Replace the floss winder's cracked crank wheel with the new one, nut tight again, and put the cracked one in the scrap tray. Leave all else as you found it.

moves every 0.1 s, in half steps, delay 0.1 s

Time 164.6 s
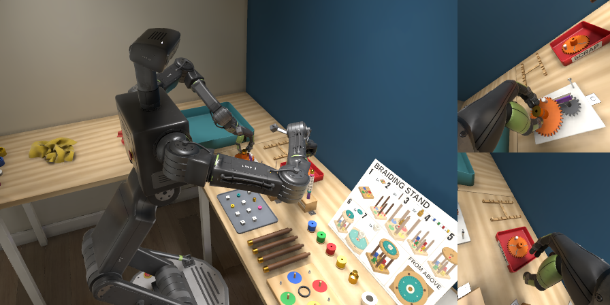C534 R567707546500600500554500584040t515519624i523574626m506575625r490540566l478539560e540657450 L514722592500600499428500431027t515475624i524434625m506434625r490457556l478459551e448643626

L498496496502384502500m500499500r500501503
L496498498502382502500r500503504l501502505
L494502498502382502500r500501505l501500503e573514446
L494500498502382502500l500500503e573480442
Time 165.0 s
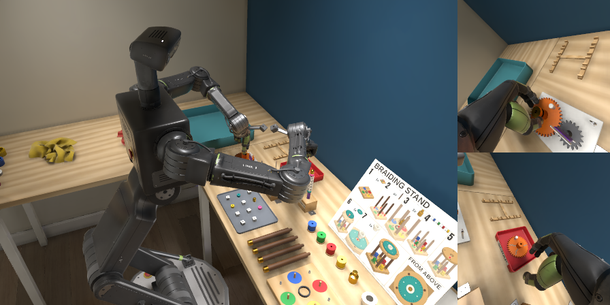C534 R567707546500600500554500584040t515519624i523574626m506575625r490540566l478539560e540657450 L514722591500600499506499400027t515475625i524432625m506433625r490460562l478460556e464648616

L498498498502382502500r500499503l500500502e561470447
L498496498502382502500r500500502e544476456
L498500500502382502500r500500502l501500501
L498498500502384500500l501500501e517506481
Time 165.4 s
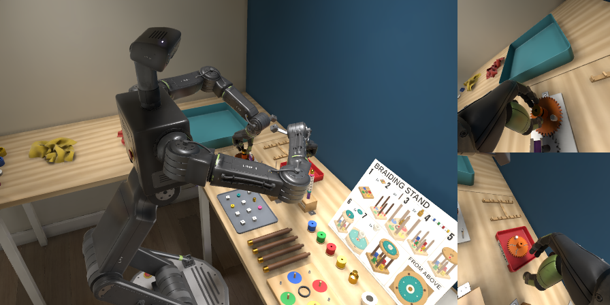C534 R567707545500600500554500584040t515519624i523574626m506575625r490540566l478539560e540657450 L514722591500600500581500441027t515474625i524432625m506433625r490460565l478460558e474644607

L496500500500384500500r500500501
L498494500500384500500l500501501e492514508
L496498500500384500500
L498500500500384500500
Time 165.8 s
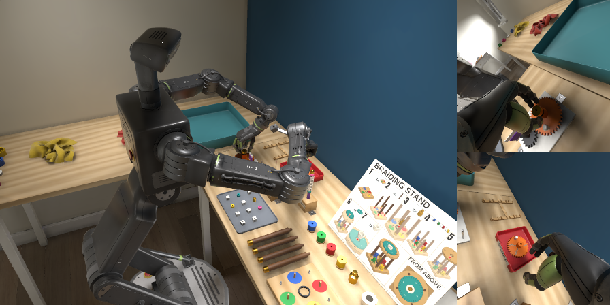C534 R567707546500600500554500584040t515519624i523574626m506575625r490540566l478539560e540657450 L514722591500600500597500523027t515474625i524432625m506433625r490460566l479461559e472647609

L496500500500384500500
L496502500500384500500
L496502498502384500500
L498502498502386500500
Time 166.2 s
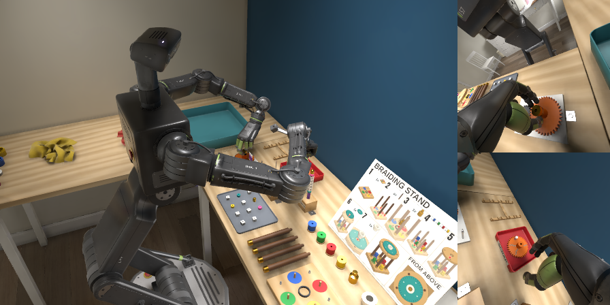C534 R567707546500600500554500584040t515519624i523574626m506575625r490540566l478539560e540657449 L514723591499600500546500589027t515474625i524432625m506433625r490460566l479461559e459650619

L498500498500422498500
L496498498498468498500
hold
hold
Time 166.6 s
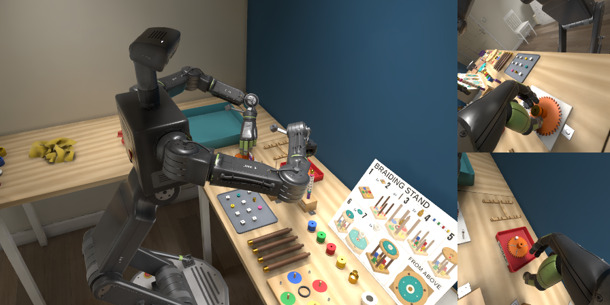C534 R567707546500600500554500584040t515519624i523574626m506575625r490540566l478539560e540657450 L513723591500600500512501599027t515474625i524432625m506433625r490460566l479461559e451650624

Lt500495500i500504500m500503500
Lt500494500i500505500m500505500
Lt500494500i500505500
L498498498t500498499i500501500m500499500
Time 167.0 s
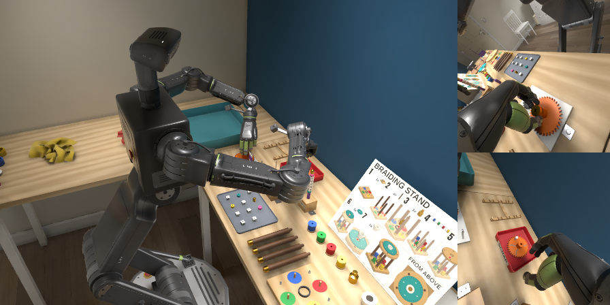C534 R567707546500600500554501584040t515519624i523574626m506575625r490540566l478539560e540657450 L514723591500600500512500599020t514471625i524437625m506437625r490460566l479461559e451650624

Lt501493498i499502499m500501499r500500499
Lt502487496i499505498m500504498r500500497l501499498
L498498498500504500500t502482494i499507497m500507497
L498498496502540500500i499507498r500500497l501500497
L498500496502586498500r500500497l500500498
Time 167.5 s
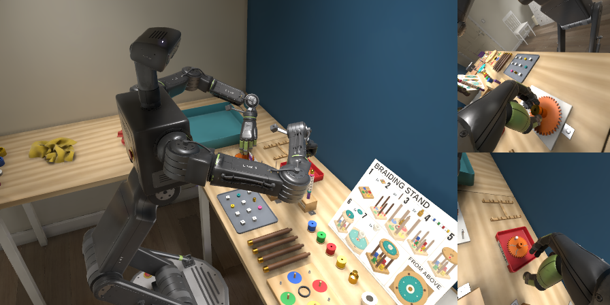C534 R567707546500600500554501584040t515519624i523574626m506575625r490540566l478539560e540657450 L514723591500600500523500597017t514469624i524437625m506438624r490460563l479461557e454650623

L498500496500614498500t502484495i499508498r500500497l500500498
L496500496500620500500r500500497l500500498
L496500498502622502500r500500497l501499498
L496500500502622502500
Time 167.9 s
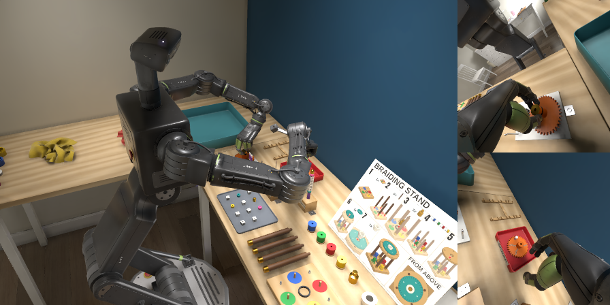C534 R567707546500600500554501584040t515519624i523574626m506575625r490540566l478539560e540657450 L514723591501600500589499546016t515469624i524437625m506438624r490460559l479460554e469650612

L496500500500622500500r500499498l500499498e540480462
L496500500500622500500
L498500500502622500500
L498500502502620500500r499499499l500499499
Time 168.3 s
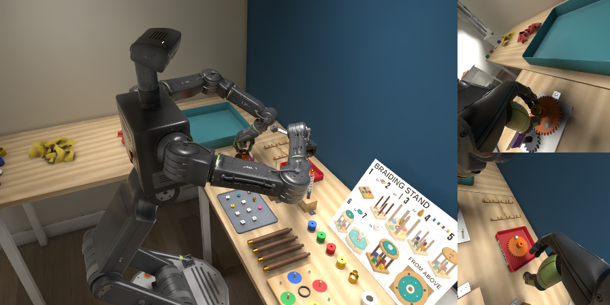C534 R567707545500600500554500584040t515519624i523574626m506575625r490540566l478539560e540657450 L514723591501600500592499460016t515469624i524437625m506438624r490459557l479459552e475645606

L498500502500620500500
L500500502500620500500
L500500502500618500500r500499499l500500499e481460519
L500500502500618500500
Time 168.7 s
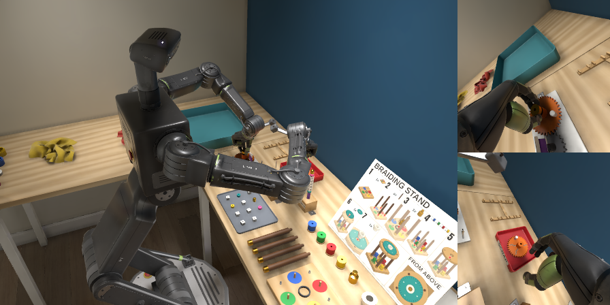C534 R567707545500600500554500584040t515519624i523574626m506575625r490540566l478539560e540657450 L513723591500600501527500404016t514469624i524437625m506438624r490458557l478458551e472637609

L500500502500620500500e454472542
L500500502498618500500e431494558
L502500500498618500500e410514567
L502500500498618498500e392528568
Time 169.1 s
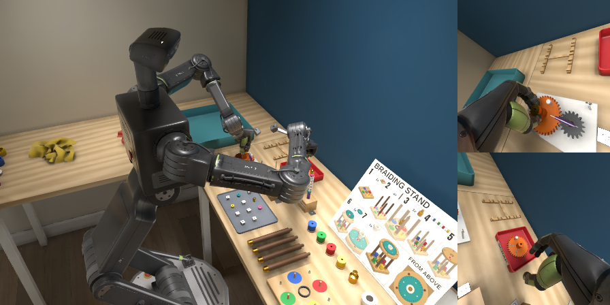C534 R567707546500600500554500584040t515519624i523574626m506575625r490540566l478539560e540658450 L513723591499600500442500419016t514469624i524438625m506438624r490458556l478458551e458634621

L502498500500618498500e386520562
L502498500500614498500
L502498500500580498500
L502498500500534498500
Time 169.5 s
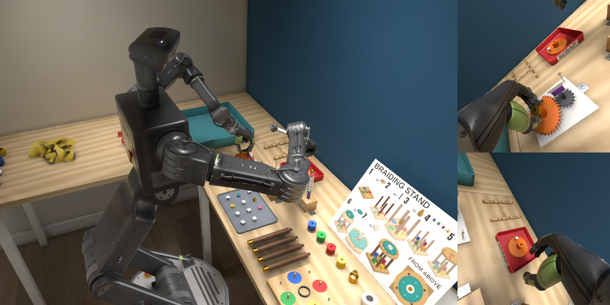C534 R567707546500600500554501584040t515519624i523574626m506575625r490540566l478539560e540657450 L513723591500600501402500482016t514469624i524438625m506438624r490458556l478458551e440635629

hold
L502498498498500498500
hold
hold
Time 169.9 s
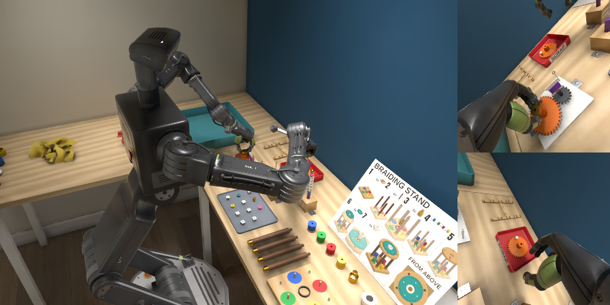C534 R567707546500600500554501584040t515519624i523574626m506575625r490540566l478539560e540657450 L513723591501600501401501486017t514470624i524438625m506438624r490458556l478458551e438635630

Lt502485496i499507498m500504499r500499500
L502496498500496502500t501493498i499503499m500502499e504506498
L502494498500488502500t500501500i500499500m500499500r500501500e498518502
L502494498500474500500t500502500i500497500m500497500r500501500e500532502
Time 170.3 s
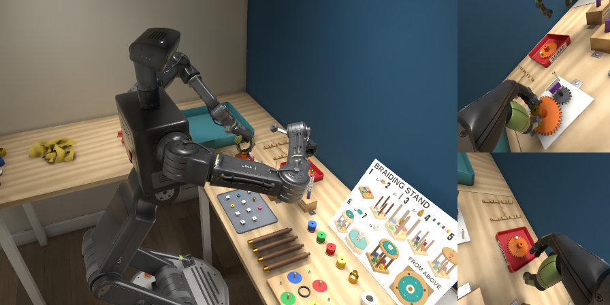C534 R567707546500600500554501584040t515519624i523574626m506575625r490540566l478539560e540657450 L513723591500600500401500483019t514471624i524437625m506438624r490457556l478458551e438637630

L500494498500442500500t500502500i500497500m500497500
L500498498500410500500
L500498498500392500500
L500496500502382500500e593526455
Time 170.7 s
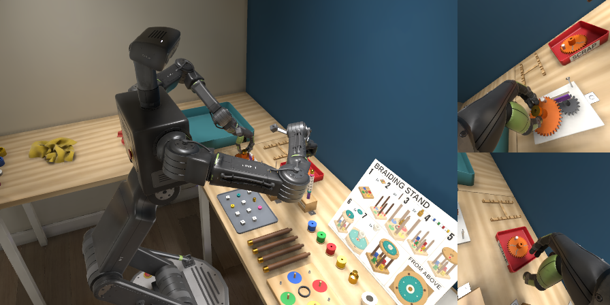C534 R567707546500600500554500584040t515519624i523574626m506575625r490540566l478539560e540657450 L514723591500600499427500432024t514473624i524435625m506435624r490458556l478458551e447644627

L498496500502380500500
L498496498502380500500
L496498498502380502500e573512446
L494500498502382504500t501500500i500499500m500499500r500501502l500501501e575476440
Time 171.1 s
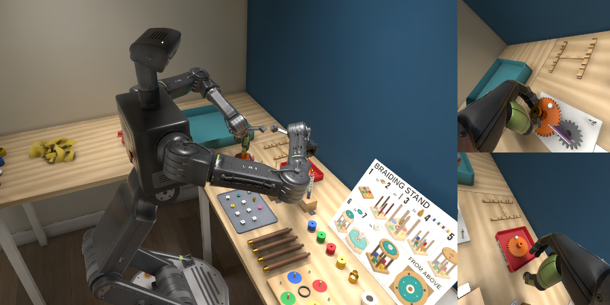C534 R567707546500600500554500584040t515519624i523574626m506575625r490540566l478539560e540657450 L514723591501600500505500400024t514474624i524434625m506435624r490458556l478458551e464649616

L496496500502382502500i500498500m500499501r500502503e567458444
L498494500502382500500m500498501r500501506l501502505e549478455
L498496498500382500500t500501500l501501504e532496468
L498494500500382500500r500500503
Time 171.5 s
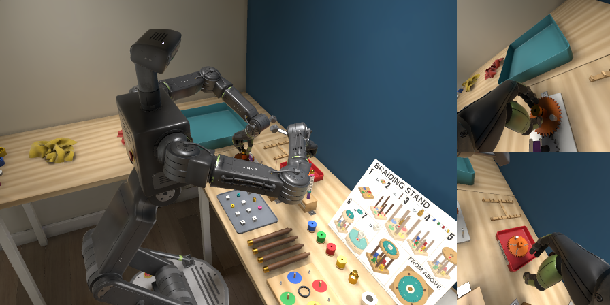C534 R567707546500600500554500584040t515519624i523574626m506575625r490540566l478539560e540657450 L514722591501600501580500440026t515474624i524433625m506433625r490460562l478461555e474643607

L498500500500384500500r500500502l500499503
L498498500500384500500r500500502e490522507
L496498500500384500500r500500502l500500502
L496498500500384500500r500500502l500500501
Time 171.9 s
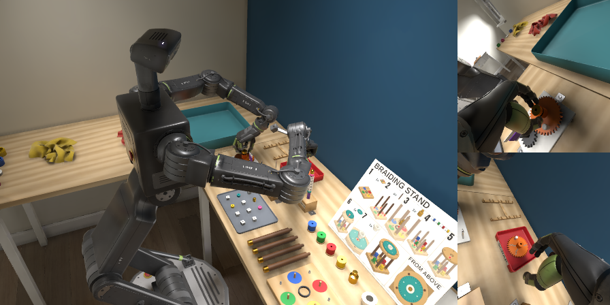C534 R567707546500600500554500584040t515519624i523574626m506575625r490540566l478539560e540657450 L514722591500600501598500522027t515474624i524433625m506433625r490460564l478460558e472648609

L496502500500384500500r500500502
L498502500500384498500l500500501
L498502500500382498500
L496502498500386498500
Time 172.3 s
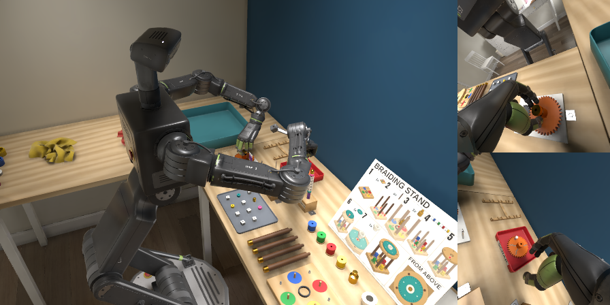C534 R567707546500600500554500584040t515519624i523574626m506575625r490540566l478539560e540657449 L514723591500600501546499589027t515474624i524433625m506433625r490460566l478460559e459651619

L496500498500422500500l501501501
hold
L500498496500496498500
L500498496500500498500
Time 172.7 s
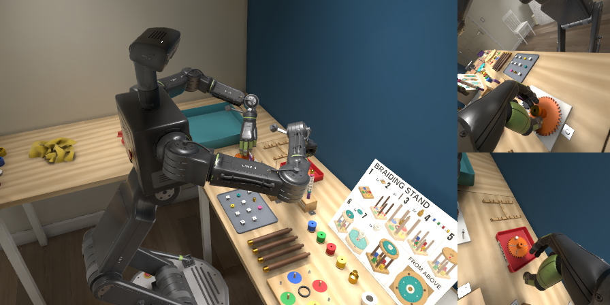C534 R567707546500600500554500584040t515519624i523574626m506575625r490540566l478539560e540657450 L514723591500600500513500599027t515474624i524433625m506433625r490460566l479461560e451651624

hold
L496498500
hold
hold
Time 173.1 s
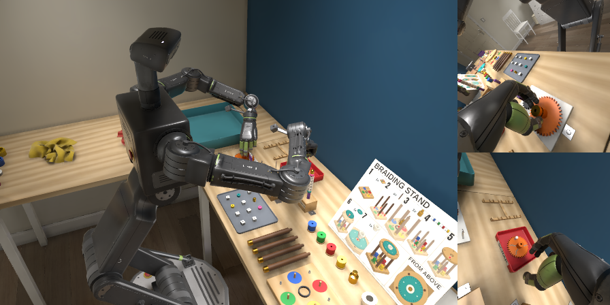C534 R567707546500600500554500584040t515519624i523574626m506575625r490540566l478539560e540657450 L514723591500600500513500599027t515474624i524433625m506433625r490460566l479461560e451651624

L496498502
hold
hold
hold
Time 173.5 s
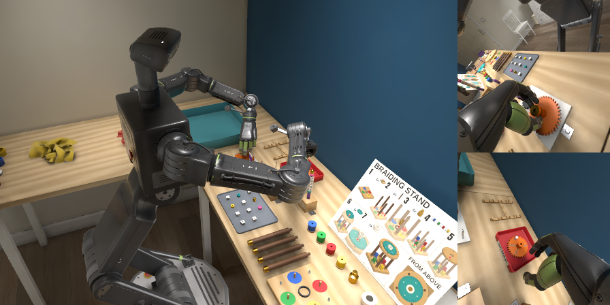C534 R567707546500600500554500584040t515519624i523574626m506575625r490540566l478539560e540657450 L513724591500600500513500599027t515474624i524433625m506433625r490460566l479461560e450651624

Lt500495500i500504500m500504500
hold
Li500504500m500504500
Lt500501500i500504500m500499500
Lt501497499i499500500m500501499
Lt501490497i499502499m500504498r500500497l500500498
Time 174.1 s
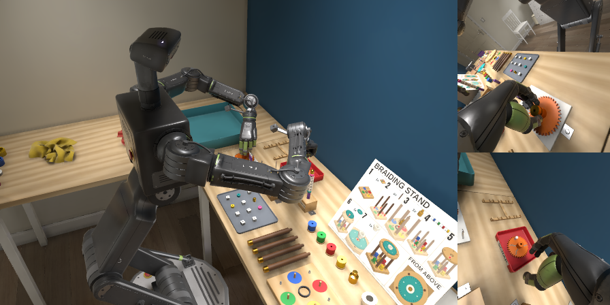C534 R567707546500600500554500584040t515519624i523574626m506575625r490540566l478539560e540657450 L513723591500600500513500599020t515471624i524437625m506435625r490460566l479461560e450651624

Lm500505499
Lt501490498i500504499r500500497l501500497
L498498498500518500500t501490498m499505499r500500497
L498498496500564500500m499506498r500500497l501499497
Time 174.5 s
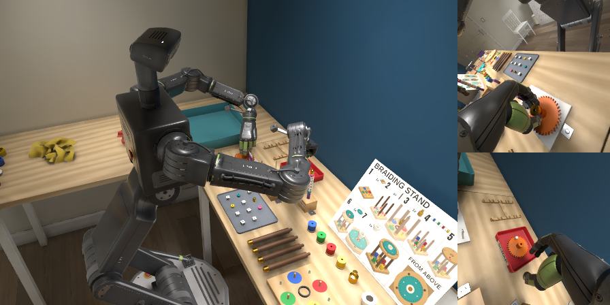C534 R567707546500600500554500584040t515519624i523574626m506575625r490540566l478539560e540657450 L513724591500600500518500598017t515469624i524438625m506436625r490460562l479461557e451651624

L500498496500602500500t500490497i499505499m500507498r500500497
L500498496500618500500t500488497r500500497l500500498
L500498496500620500500t499486495i499505498m500507497l500500498
L498498496500620500500t498484495i499506498m500508497r500499497l500500498
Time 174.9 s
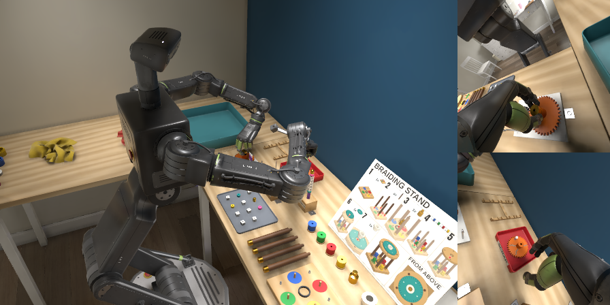C534 R567707546500600500554501584040t515519624i523574626m506575625r490540566l478539560e540657450 L513724591501600500583500555016t517469624i523438625m506437625r490460559l479460554e467651613

L498498496500620500500l500499498
L498498496502622500500
L496498498502622500500r499499499l500499499
L496498498500622500500e513468491
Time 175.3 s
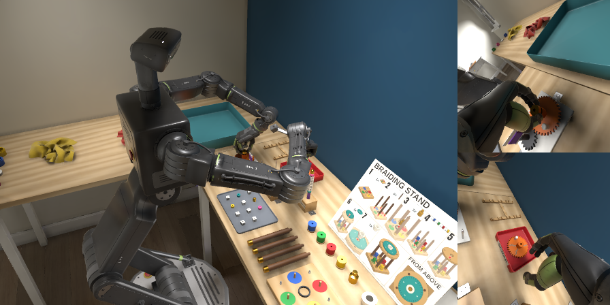C534 R567707546500600500554500584040t515519624i523574626m506575625r490540566l478539560e540657450 L514724591501600500596499471016t517469624i523439625m507437625r490459557l479459552e474647607

L496498498500620500500
L496498498500620500500t497484495r500498499l500499499
L496498500500622500500
L496498500500622500500
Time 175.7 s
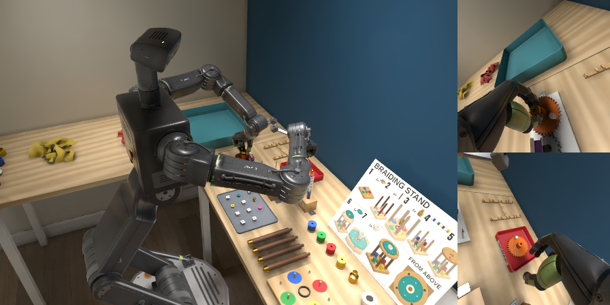C534 R567707545499600500554500584040t515519624i523574626m506575625r490540566l478539560e540657449 L514724591500600500538500407016t516469624i523439625m507437625r490457556l478458551e472640609

L496498500500620500500
L496498500498620500500e445476545
L496498502498620500500t497484495e427484556
L496498500498620498500e404506565
